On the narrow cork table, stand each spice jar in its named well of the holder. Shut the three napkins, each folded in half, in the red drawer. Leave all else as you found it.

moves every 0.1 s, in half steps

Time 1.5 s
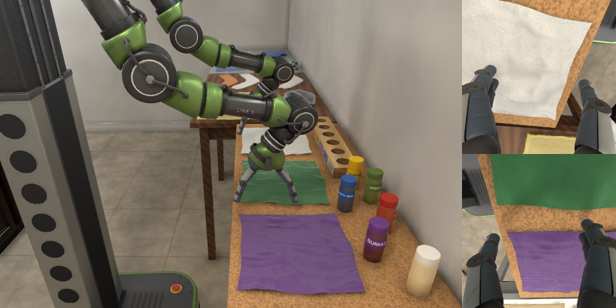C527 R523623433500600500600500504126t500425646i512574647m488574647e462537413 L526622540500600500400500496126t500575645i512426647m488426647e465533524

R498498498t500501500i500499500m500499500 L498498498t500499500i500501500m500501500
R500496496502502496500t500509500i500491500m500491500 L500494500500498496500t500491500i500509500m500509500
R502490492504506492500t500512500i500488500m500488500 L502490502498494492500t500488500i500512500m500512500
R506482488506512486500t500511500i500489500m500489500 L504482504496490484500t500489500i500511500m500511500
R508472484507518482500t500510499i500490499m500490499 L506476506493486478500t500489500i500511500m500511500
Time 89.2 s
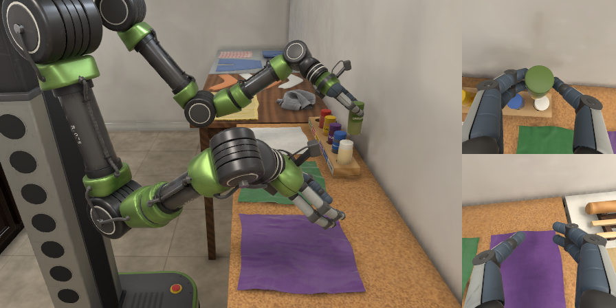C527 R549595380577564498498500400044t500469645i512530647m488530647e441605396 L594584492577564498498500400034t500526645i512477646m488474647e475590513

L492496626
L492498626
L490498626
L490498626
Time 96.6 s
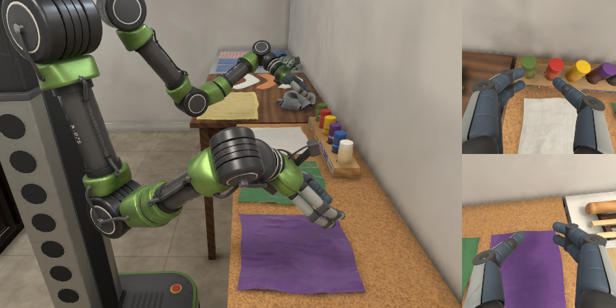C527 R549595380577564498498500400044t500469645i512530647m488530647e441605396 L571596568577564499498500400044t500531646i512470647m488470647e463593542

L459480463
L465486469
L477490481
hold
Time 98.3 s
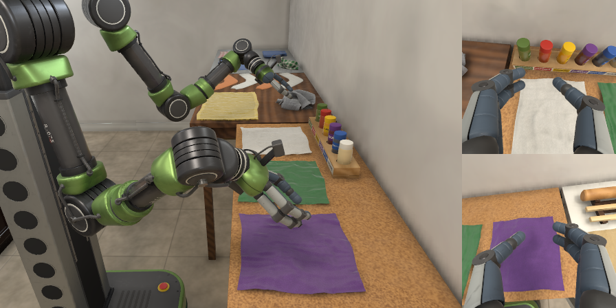C527 R530595380577564497496500400044t500469645i512530647m488530647e426606399 L551593563577564497496500400044t500531646i512470647m488470647e445596541

B437516490
B435517490
L502500500 B437516490
B441515490
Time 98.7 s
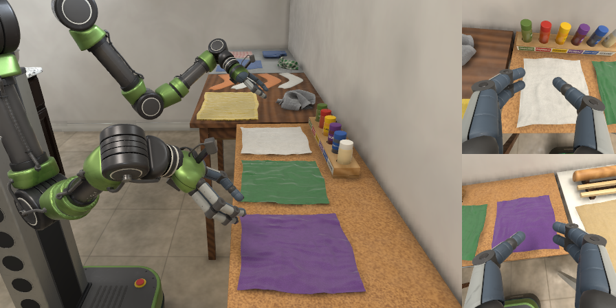C527 R501594383577564495493500400044t500469645i512530647m488530647e398605404 L527593565577564495493500400044t500531646i512470647m488470647e421596546

B448513491
B457511493
B469508496
B482504497
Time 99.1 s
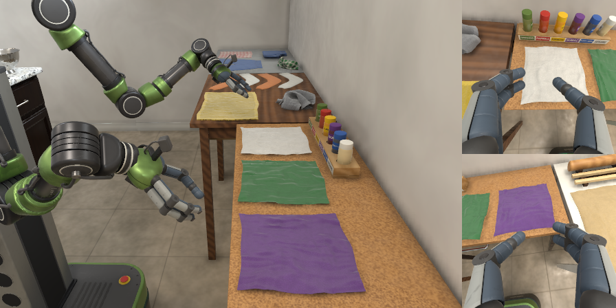C527 R483594385577564493492500400044t500469645i512530647m488530647e378605407 L512593566577564493492500400044t500531646i512470647m488470647e405595549

hold
hold
hold
hold
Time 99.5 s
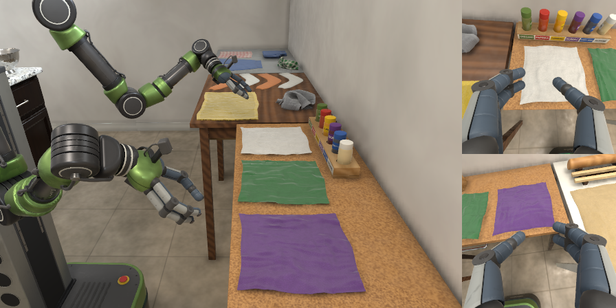C527 R484595384576564493491500400044t500469645i512530647m488530647e377605408 L513594566576564493491500400044t500531646i512470647m488470647e404595549

hold
hold
hold
hold
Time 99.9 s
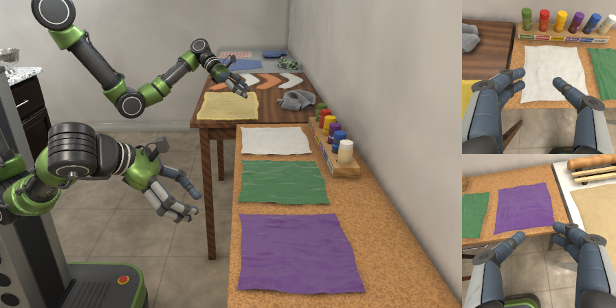C527 R483594384576564493491500400044t500469645i512530647m488530647e376605408 L512593566577564493491500400044t500531646i512470647m488470647e403596549

hold
hold
hold
hold
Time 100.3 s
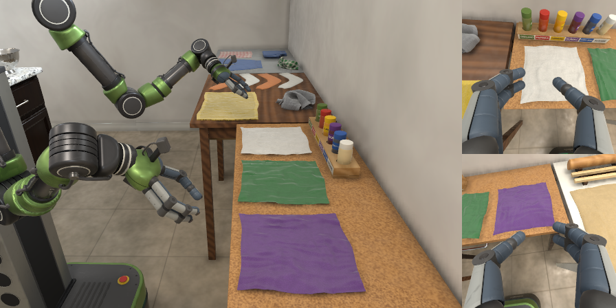C527 R483595384576564493491500400044t500469645i512530647m488530647e376605408 L512593566576564493491500400044t500531646i512470647m488470647e403596549

hold
R495506513494498499500t500503500i500496500m500497500
R493514527488494497500t500504500i500495500m500495500
R488524543479490494500t500504500i500495500
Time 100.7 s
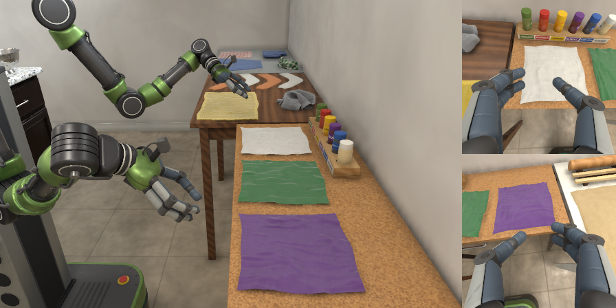C527 R483596386577563492493496400038t500472645i512526647m488527647e375606409 L512593566576564493491500400044t500531646i512470647m488470647e403596549

R483532558475488492500t500504500i500496500m500495500
R480540568469486489500t500501500i500498500m500499500
R479546578465484489500t500506499i500495499m500496499
R480550582463482488500t500501500i500498500m500499500
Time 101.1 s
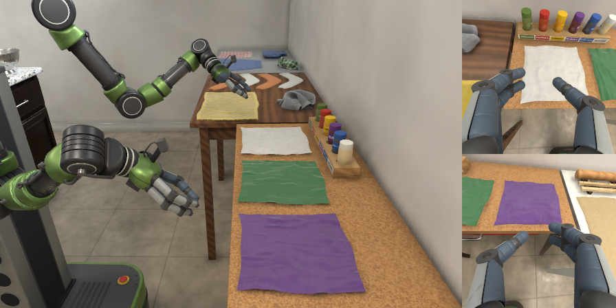C527 R480602397581557488500479402030t500476645i512523646m488523646e366607415 L512593566576564493491500400044t500531646i512470647m488470647e403596549

R482550582461482488500t500506499i500495499m500495499
R484550582461482488500t500499501i500501501m500500501
R484550580461482488500
R486552580461482488500t500498501
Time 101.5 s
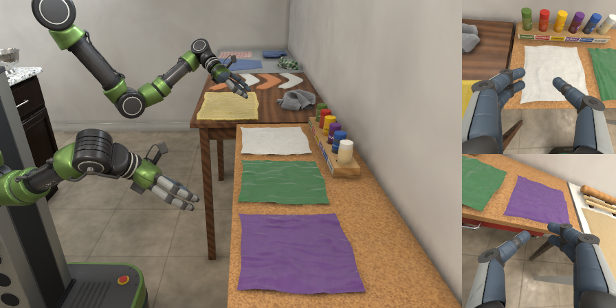C527 R478610410586549484507458409029t500476645i512522647m488523647e353607419 L512593566576564493491500400044t500531646i512470647m488470647e403596549

R486552580461482488500i500501500m500501500
R488552580461482488500
R488552580461482488500
R489554577461484488500
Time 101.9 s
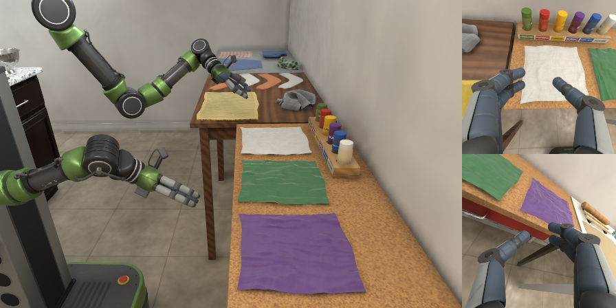C527 R476618423590539483511439422030t500476646i512523647m488523647e345606417 L512593566576564493491500400044t500531646i512470647m488470647e403596549

R491554575461484488500
R491554575461484488500
R493552573460482486500
R493552573460482486500
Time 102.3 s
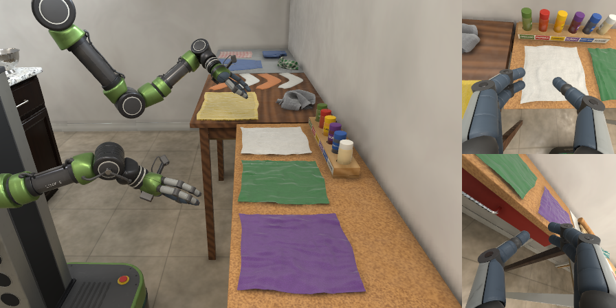C527 R476627435594529483513422438030t500476646i512523647m488523647e342605412 L512593566576564493491500400044t500531646i512470647m488470647e404596549

R495552569462484486500
R496550567463484488500
R498550564461486488500
R498550564461486488500
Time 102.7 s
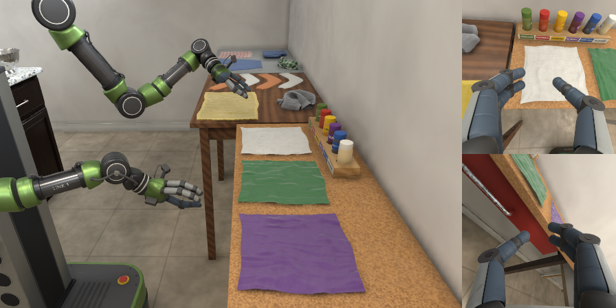C527 R475635446597519486511410457030t500476646i512523647m488523647e344605409 L512593566576564493491500400044t500531646i512470647m488470647e404596549

R500552564460486486500
R500552566460484486500
R502554566460484486500
R505554568463486488500
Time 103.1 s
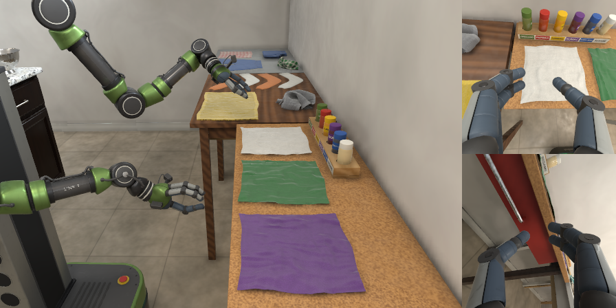C527 R476644458599507491505402481030t500476646i512523647m488523647e352606410 L512593566576564493491500400044t500531646i512470647m488470647e404596549

R509556567465486487500
R516552565469488491500
R524546558475490492500
R534536545482494496500
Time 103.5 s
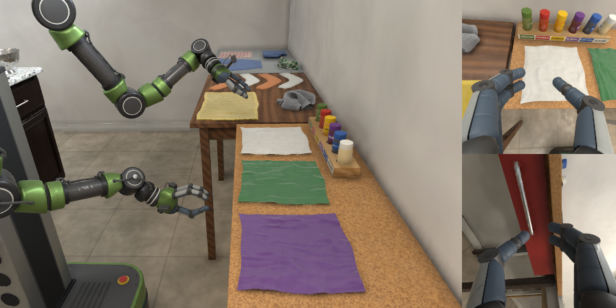C527 R479651467600501496501400496030t500476646i512523647m488523647e359607415 L512593566576564493491500400044t500531646i512470647m488470647e403596549

R541528532488496497500
R540518522
R536512515496498498500
R523506508
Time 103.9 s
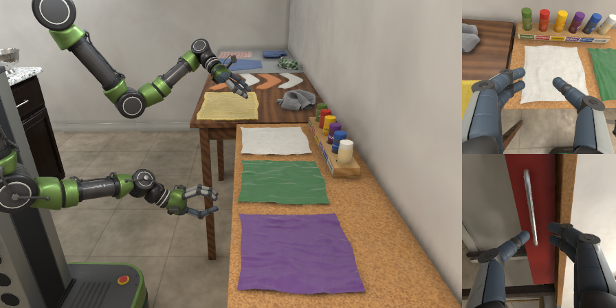C527 R485655471600500498500400500030t500476646i512523647m488523647e366607420 L512593566576564493491500400044t500531646i512470647m488470647e403596549

hold
hold
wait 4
R498500496
hold
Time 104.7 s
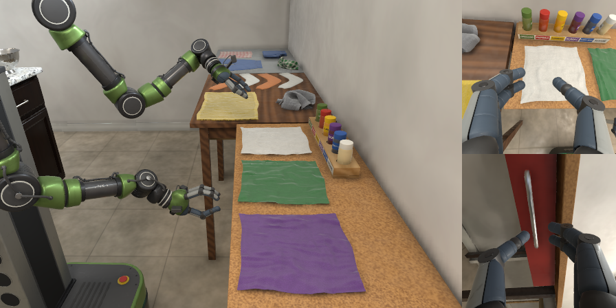C527 R486655471600500498500400501030t500476646i512523647m488523647e368607422 L512593566576564493491500400044t500531646i512470647m488470647e403596549

hold
hold
hold
R510506499
R522512500
